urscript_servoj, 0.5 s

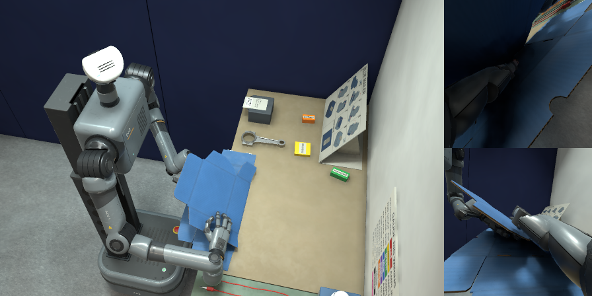R joints 11 25 -5 77 106 -93 -61, 436 -145 834, -39 67 -63, 36 74 57, 1, tips 58 91 67, 29 108 123, 6 109 124, -18 109 121. L joints -13 29 -54 109 -34 -40 56, 389 31 767, 22 -8 -97, -91 34 -24, 28, tips 58 -103 74, 33 -142 97, 6 -153 101, -22 -144 97. Torso joints 707. Base. Camera 709 -998 2406, -16 62 -77, 97 23 -2
servoj([0.1843, 0.4375, -0.0866, 1.3435, 1.8560, -1.6236, -1.0726]) # right
rq_move(251) # right
set_thumb([0.058, 0.091, 0.067]) # right
set_index([0.029, 0.108, 0.123]) # right
set_middle([0.006, 0.109, 0.124]) # right
set_ring([-0.018, 0.109, 0.121]) # right
servoj([-0.2213, 0.5031, -0.9417, 1.9041, -0.5992, -0.7040, 0.9729]) # left
rq_move(180) # left
set_thumb([0.058, -0.103, 0.074]) # left
set_index([0.033, -0.142, 0.097]) # left
set_middle([0.006, -0.153, 0.101]) # left
set_ring([-0.022, -0.144, 0.097]) # left
set_torso([0.707])
set_base([0.000, 0.000, 0.0000])

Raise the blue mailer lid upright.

servoj([0.1979, 0.4405, -0.0905, 1.3253, 1.8721, -1.6203, -0.9062]) # right
rq_move(255) # right
set_thumb([0.059, 0.090, 0.067]) # right
set_index([0.028, 0.100, 0.125]) # right
set_middle([0.006, 0.097, 0.126]) # right
set_ring([-0.018, 0.108, 0.121]) # right
servoj([-0.1852, 0.5082, -0.9605, 1.8981, -0.4994, -0.7665, 0.9304]) # left
rq_move(222) # left
set_index([0.033, -0.141, 0.099]) # left
set_middle([0.006, -0.132, 0.119]) # left
set_ring([-0.022, -0.142, 0.099]) # left
set_torso([0.706])
